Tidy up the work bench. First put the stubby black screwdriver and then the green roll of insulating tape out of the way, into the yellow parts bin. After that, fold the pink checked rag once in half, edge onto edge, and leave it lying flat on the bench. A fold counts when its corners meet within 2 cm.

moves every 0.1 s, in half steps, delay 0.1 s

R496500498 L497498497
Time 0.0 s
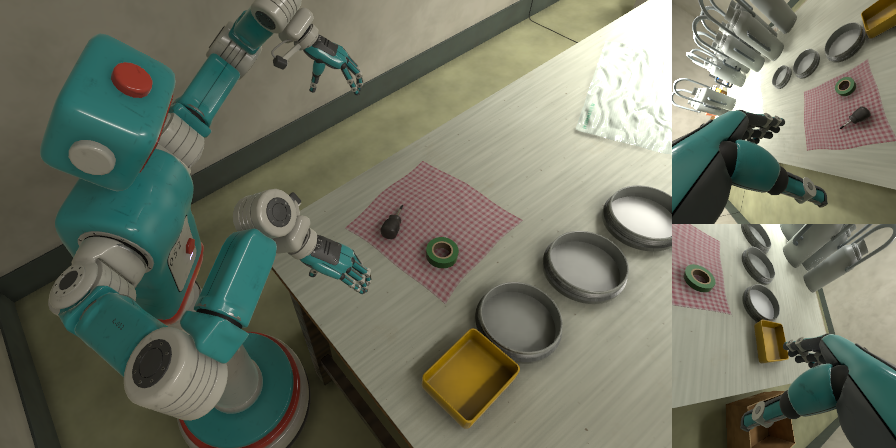C552 R490648342500600500599500483063t510492581i514569582m503570583r492570580l481569568e446622298 L490627422500600500401500516064t510508581i514431582m503430583r492430580l481431568e442625453

R499504499 L497502497
R499514499e506522500 L499514499e510520496
R499526499e508540500 L499528499e517540495
R499540499e510552499 L499540499e519552494
R499548499e510556499 L499548499e516558497
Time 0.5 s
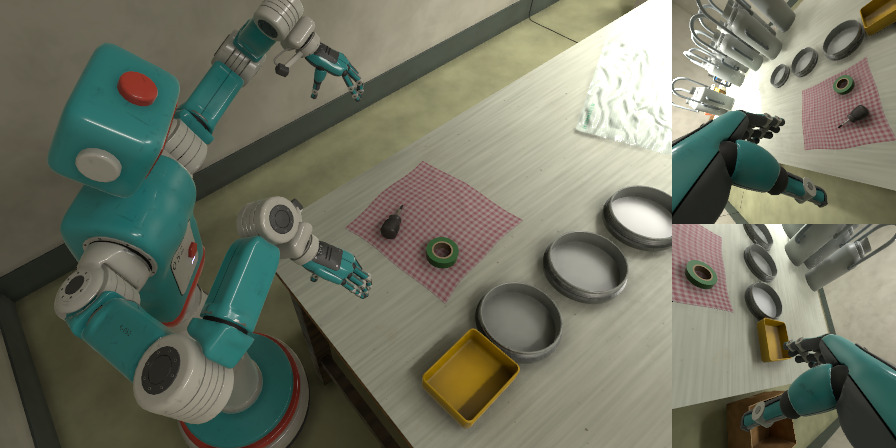C552 R490652342500600500599500483063t510492581i514569582m503570583r492570580l481569568e447626298 L491632422500600500401500516064t510508581i514431582m503430583r492430580l481431568e443629453

R496558498e510562496 L497556500500500500500e513562499
R496548498e509554498 L496548498e511554498
R496544498e510550499 L496544498e513550496
R499538499e508546500 L497538497e514546495
R499542499e508548500 L499542499e513548496
